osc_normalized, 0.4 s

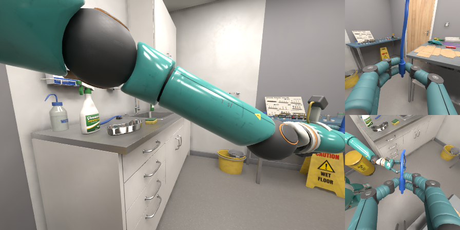R 432 -429 432, 45 54 -71, 77 -64 0, 6, tips 0 -14 144, 12 9 146, -12 11 146. L 549 -297 158, 50 -86 -6, -86 -50 -8, 7, tips 0 12 144, 12 -12 146, -12 -13 146. Base. Camera 197 21 244, 96 24 -14, 24 -97 0

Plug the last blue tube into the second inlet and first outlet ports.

[0.000, 0.000, 0.000, 0.000, 0.000, 0.000, 1.00, 0.000, 0.000, 0.000, 0.000, 0.000, 0.000, 0.000, 0.000, 0.000, 0.000, 0.000, 0.000, 0.000, 0.000, 0.000, 1.00, 0.000, 0.000, 0.000, 0.000, 0.000, 0.000, 0.000, 0.000, 0.000, -0.053, -0.007, 0.004]
